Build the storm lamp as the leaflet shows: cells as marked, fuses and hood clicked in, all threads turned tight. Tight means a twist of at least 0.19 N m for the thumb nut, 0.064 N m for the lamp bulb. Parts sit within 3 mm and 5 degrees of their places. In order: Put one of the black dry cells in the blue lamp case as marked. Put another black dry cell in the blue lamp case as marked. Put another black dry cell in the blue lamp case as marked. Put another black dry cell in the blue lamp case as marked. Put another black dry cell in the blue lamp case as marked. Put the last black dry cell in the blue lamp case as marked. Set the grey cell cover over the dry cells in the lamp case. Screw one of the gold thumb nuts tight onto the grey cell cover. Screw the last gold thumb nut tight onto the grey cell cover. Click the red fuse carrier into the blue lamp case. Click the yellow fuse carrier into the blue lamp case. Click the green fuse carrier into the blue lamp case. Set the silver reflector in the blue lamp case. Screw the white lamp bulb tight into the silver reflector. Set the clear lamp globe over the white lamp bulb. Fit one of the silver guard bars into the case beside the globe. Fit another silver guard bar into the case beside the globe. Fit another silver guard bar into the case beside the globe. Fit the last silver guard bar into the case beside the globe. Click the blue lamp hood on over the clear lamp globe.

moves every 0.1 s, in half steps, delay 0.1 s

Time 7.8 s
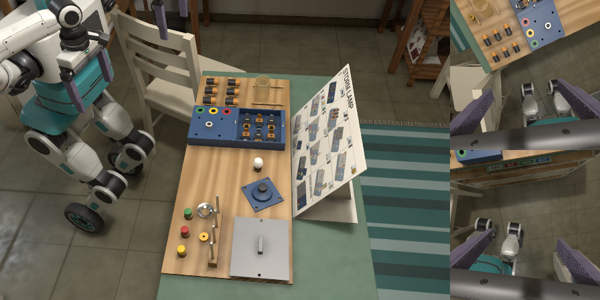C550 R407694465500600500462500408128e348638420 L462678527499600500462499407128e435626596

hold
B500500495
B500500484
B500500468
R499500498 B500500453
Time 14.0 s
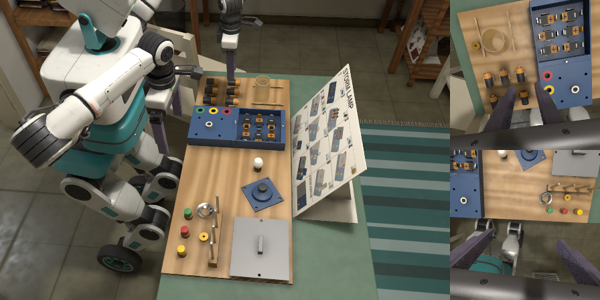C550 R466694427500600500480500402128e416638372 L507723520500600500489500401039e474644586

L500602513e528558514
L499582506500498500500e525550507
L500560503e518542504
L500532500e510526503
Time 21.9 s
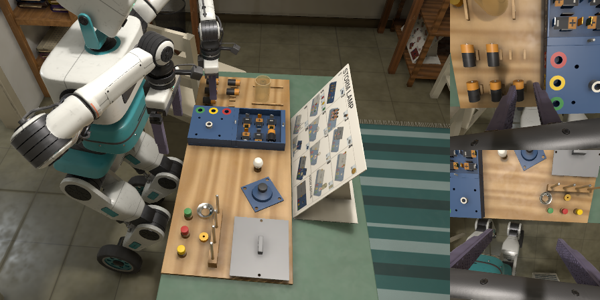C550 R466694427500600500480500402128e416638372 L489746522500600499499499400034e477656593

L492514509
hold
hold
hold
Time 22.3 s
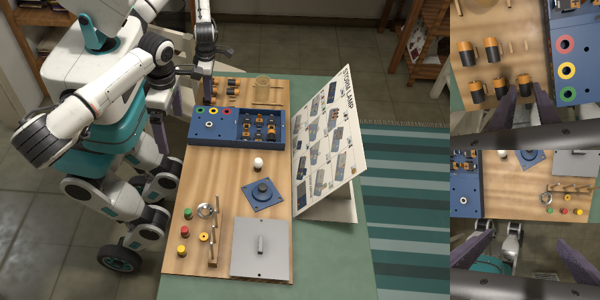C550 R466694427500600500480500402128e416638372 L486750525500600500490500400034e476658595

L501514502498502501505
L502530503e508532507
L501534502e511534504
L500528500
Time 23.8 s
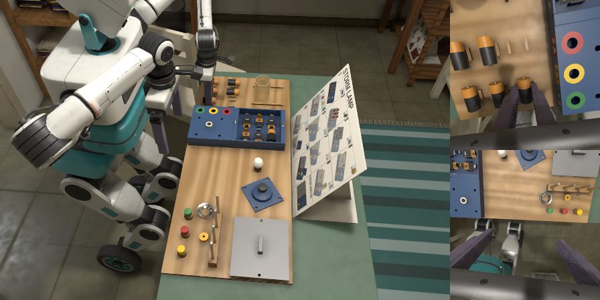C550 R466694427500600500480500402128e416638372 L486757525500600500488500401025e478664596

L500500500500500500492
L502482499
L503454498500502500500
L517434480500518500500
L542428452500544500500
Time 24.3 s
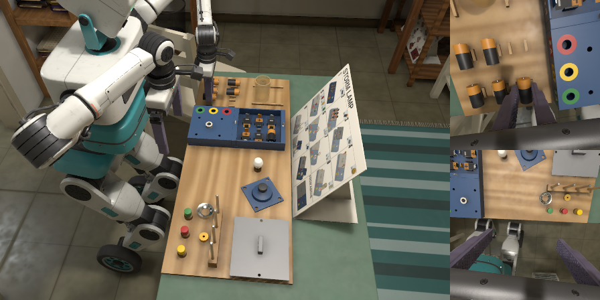C550 R466694427500600500480500402128e416638372 L487750525500600499486499401025e477663596

L564438428501566502500e538466430
L577460416501578502500e549480412
L582478409500582500500e551498408
L583488407499584498500e547510406
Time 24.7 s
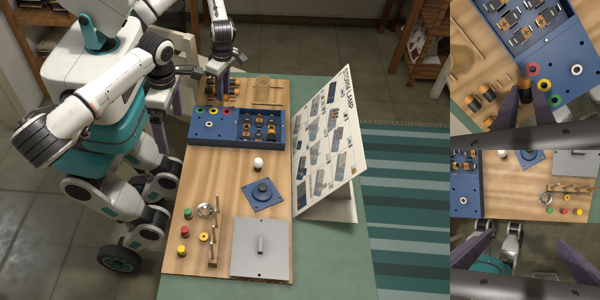C550 R466694427500600500480500402128e416638372 L501739509498600501440499420025e484657583

L583494407498586497500e542518405
L584498408498586497500e536526404
L582508412498582497500e529530401
L579522415499578496500
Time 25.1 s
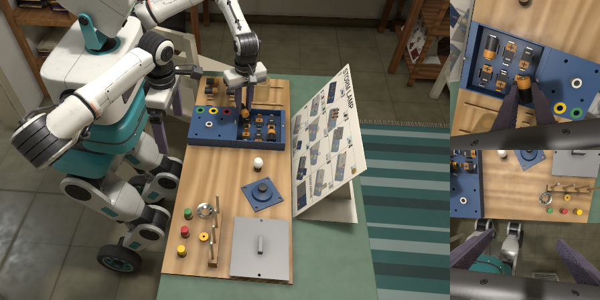C550 R466694427500600500480500402128e416638372 L519738488498600500404498472025e493660561

L563538434499562496500
L535550464499534496500
L516544488498514497500
hold
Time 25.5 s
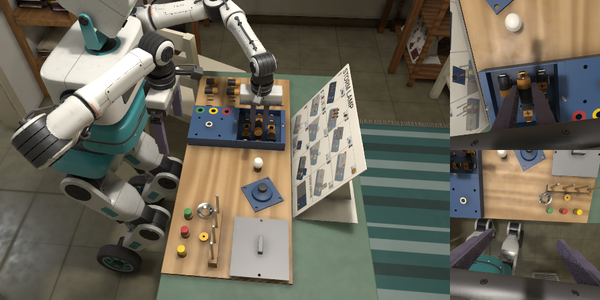C550 R466694427500600500480500402128e416638372 L529746476499600500400499509025e497669544

L502504503
hold
hold
L500504500
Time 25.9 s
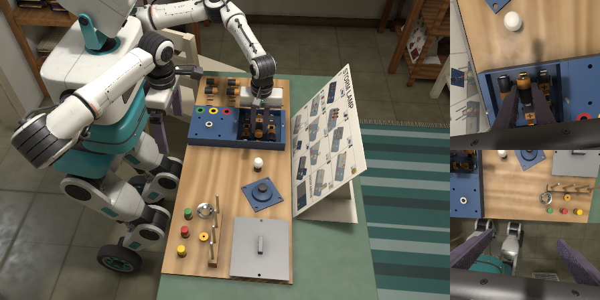C550 R466694427500600500480500402128e416638372 L530747477500600500400500510025e498671544

L500508500502498499500
L500510500
L500510500501498502500
L500510500
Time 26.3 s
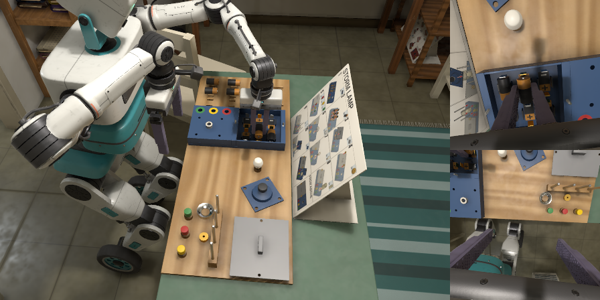C550 R466694427500600500480500402128e416638372 L530749477500600500400500509025e498671544

L500510500500500500500
L501510502
L500510503
L501510502
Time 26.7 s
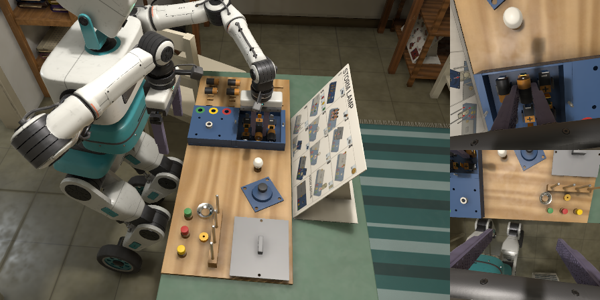C550 R466694427500600500480500402128e416638372 L530751477500600501400500508025e498672543

L501510502
L500508500
hold
hold
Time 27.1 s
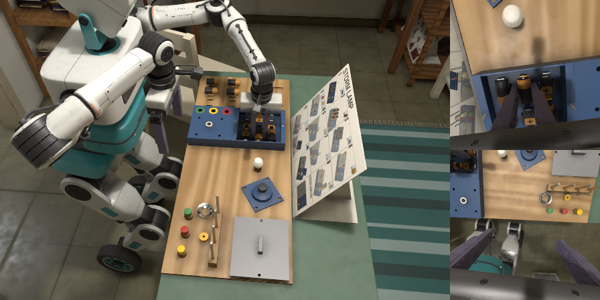C550 R466694427500600500480500402128e416638372 L530753477500600500400500508025e498674544

hold
L498500501500500500510
L500500500500500500509
hold
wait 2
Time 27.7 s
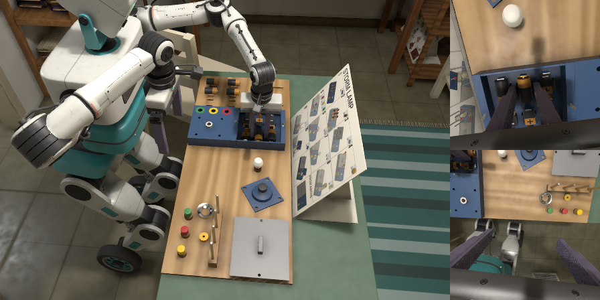C550 R466694427500600500480500402128e416638372 L530753477500600500400500508034e498674544

hold
L500484503
L498458504500502500500e495472504
L491444524500518500500
L478448558500546500500
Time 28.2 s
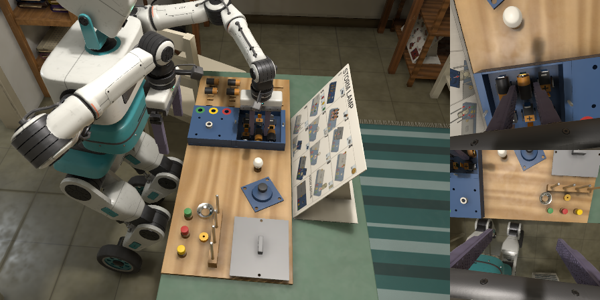C550 R466694427500600500480500402128e416638372 L530749477500600500400500509034e498671544

L471466589500566500500
L465488601501576502500e482492607
L463504605501580502500e477502607
L463512605501580502500e470512607
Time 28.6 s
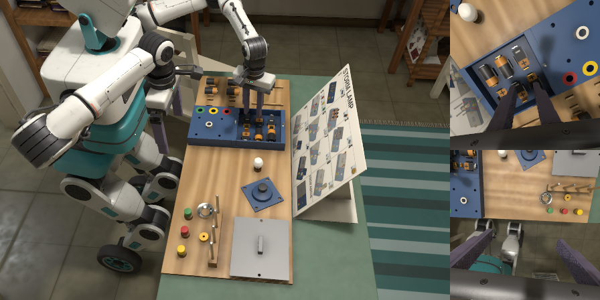C550 R466694427500600500480500402128e416638372 L524742494501600500414501550034e495667563

L461516606501580502500e463518605
L461518606501580502500e457520596
L463518602501578502500
L465518598501574502500
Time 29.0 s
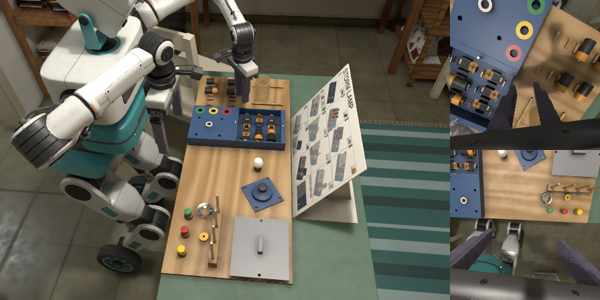C550 R466694427500600500480500402128e416638372 L516745517501600499458501591034e487670586

L470520584503564500500
L476522562503548500500
L485518536501530502500
L493508515
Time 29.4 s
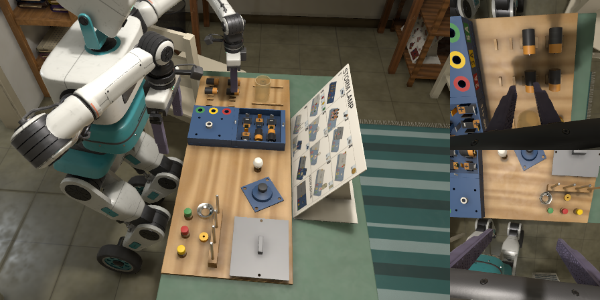C550 R466694427500600500480500402128e416638372 L509749535501600500504500600034e476676602

L500502503501502502500
hold
L500500500
L501508502500500500505
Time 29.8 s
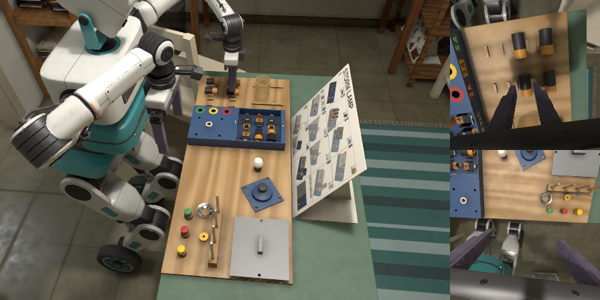C550 R466694427500600500480500402128e416638372 L508750536500600500510500600034e475677604

L503524500
L503532500501498502500
L501532502
L500522500
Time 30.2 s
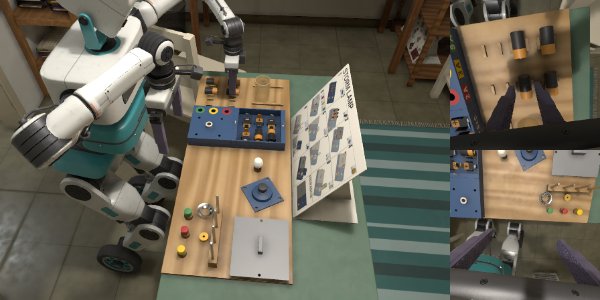C550 R466694427500600500480500402128e416638372 L509753537500600500509500600039e475678603

L500510500
Le498492501
hold
hold
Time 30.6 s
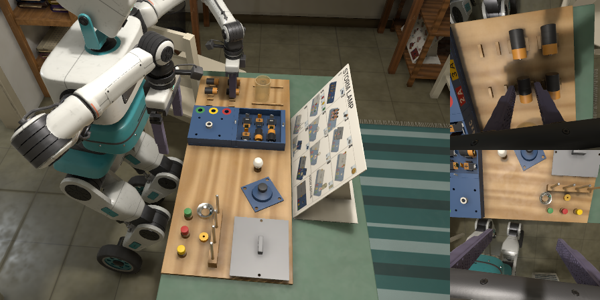C550 R466694427500600500480500402128e416638372 L509757537500600500509500600039e476678603

hold
L500500500500500500479
hold
hold
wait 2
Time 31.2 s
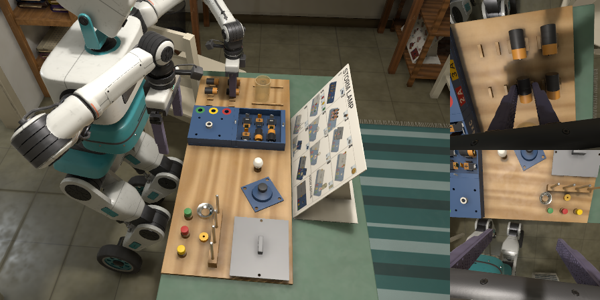C550 R466694427500600500480500402128e416638372 L509757537500600500509500600031e476678603

hold
L500482497
L501454494500496500493
L504432475500480500500
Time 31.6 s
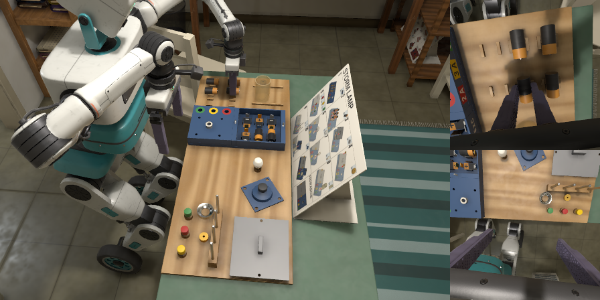C550 R466694427500600500480500402128e416638372 L509756537500600500509500600025e476678603

L510426440500454500500
L516440411500434500500e551456428
L517460395500422500500e555456410
L519476391500416500500
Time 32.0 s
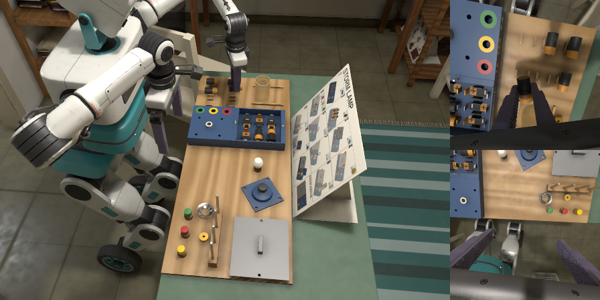C550 R466694427500600500480500402128e416638372 L511742525500600500478500598025e482670594

L519488391499416498500
L518494390499416498500
L518498390499416498500e528482397
L518508393499418498500e521486397
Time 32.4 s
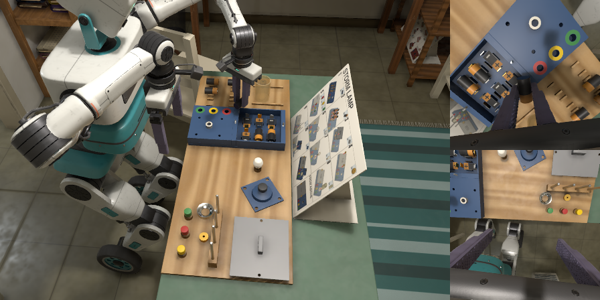C550 R466694427500600500480500402128e416638372 L515738498499600501420499560025e492665572

L518520397498420497500e516498401
L513536421499438498500e512512422
L510548456499466498500e508520457
L505542486499486498500
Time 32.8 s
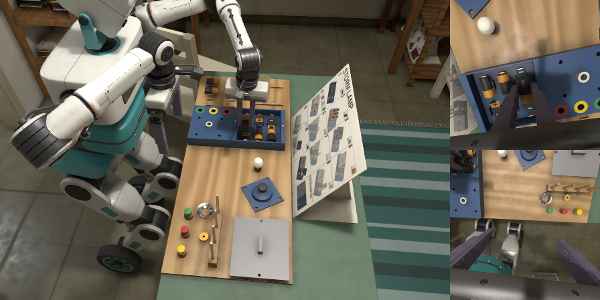C550 R466694427500600500480500402128e416638372 L518744479499600501401499513025e496664550

L502520499
hold
hold
L501502502500500500500
L501504502
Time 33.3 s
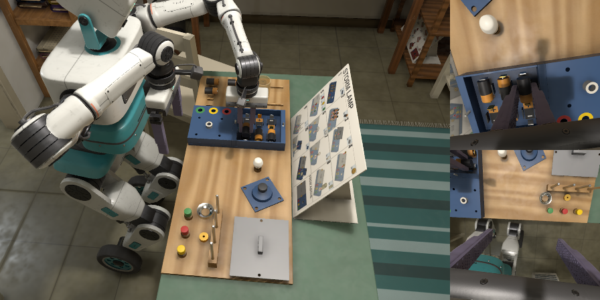C550 R466694427500600500480500402128e416638372 L519748478500600500400500510025e497667548

L501508502
L500510500
L500510500
L500510500
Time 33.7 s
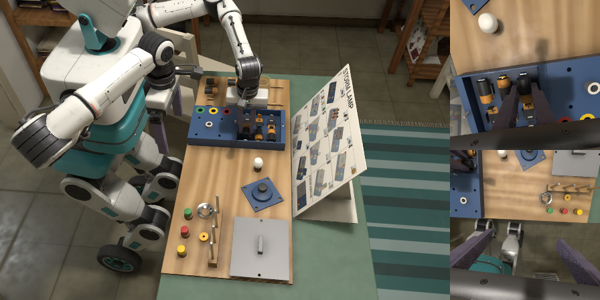C550 R466694427500600500480500402128e416638372 L519749478500600500400500509025e497668548

L500510500
L499508498
L499508498
L499510498
